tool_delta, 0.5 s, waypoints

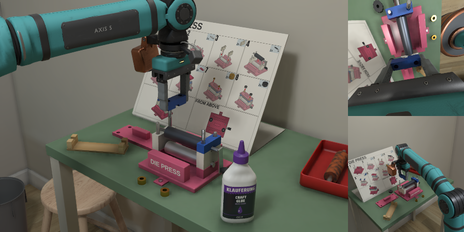R -1 406 1003, 0 100 -1, -65 0 -76, 69. Camera 578, 0 41 91, 100 1 0

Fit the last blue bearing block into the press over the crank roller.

R474509508501499500492
